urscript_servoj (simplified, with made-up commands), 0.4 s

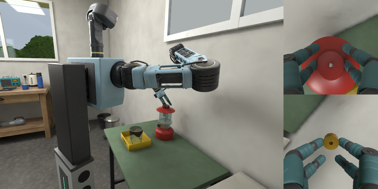R joints 98 77 -75 128 -105 89 -156, 478 -305 470, 56 -10 -82, 76 45 47, 23, tips 18 -19 132, 19 20 131, -19 16 130, -19 -18 131. L joints 71 9 -79 74 -118 56 -75, 583 -106 277, 38 -45 -81, -77 -64 0, 39, tips 18 28 131, 19 -28 131, -19 -32 131, -19 31 131. Torso joints 810. Base. Camera -348 -670 600, 72 65 -23, 67 -74 2
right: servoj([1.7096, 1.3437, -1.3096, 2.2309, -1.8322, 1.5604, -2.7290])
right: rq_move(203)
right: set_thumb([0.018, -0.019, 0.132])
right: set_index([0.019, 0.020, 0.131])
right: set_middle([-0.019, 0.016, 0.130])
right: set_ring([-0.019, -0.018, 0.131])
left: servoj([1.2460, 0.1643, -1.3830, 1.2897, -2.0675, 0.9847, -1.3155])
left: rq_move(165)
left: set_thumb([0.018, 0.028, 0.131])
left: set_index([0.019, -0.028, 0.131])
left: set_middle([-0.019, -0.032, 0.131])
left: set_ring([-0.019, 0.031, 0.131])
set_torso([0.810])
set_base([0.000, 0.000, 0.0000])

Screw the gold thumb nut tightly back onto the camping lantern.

right: rq_move(237)
right: set_thumb([0.018, -0.016, 0.131])
right: set_index([0.018, 0.017, 0.130])
left: servoj([1.2448, 0.1650, -1.3836, 1.2899, -2.0682, 0.9834, -1.3158])
left: rq_move(52)
left: set_thumb([0.018, 0.053, 0.131])
left: set_index([0.019, -0.053, 0.131])
left: set_middle([-0.019, -0.022, 0.131])
left: set_ring([-0.019, 0.022, 0.131])
set_base([0.000, 0.000, 0.0001])
